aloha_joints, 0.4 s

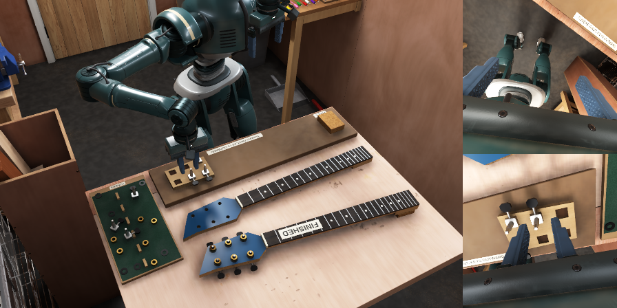R joints 74 90 -71 111 -89 92 -140, 358 -450 1049, 1 0 -100, -33 -94 -1, 32. L joints 117 5 -75 100 -60 101 -79, 284 -52 1245, 0 0 -100, 0 -100 0, 110. Torso joints 466. Base. Camera 1083 -1002 2036, -49 49 -72, 71 71 0
[2.040, 0.093, -1.306, 1.746, -1.047, 1.762, -1.372, 1.00, 1.289, 1.572, -1.236, 1.936, -1.552, 1.611, -2.438, 0.29, 0.466, 0.000, 0.000, 0.000]

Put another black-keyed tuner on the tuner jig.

[2.040, 0.093, -1.306, 1.746, -1.047, 1.762, -1.371, 1.00, 1.279, 1.587, -1.209, 1.726, -1.557, 1.634, -2.304, 0.29, 0.466, 0.000, 0.000, 0.000]
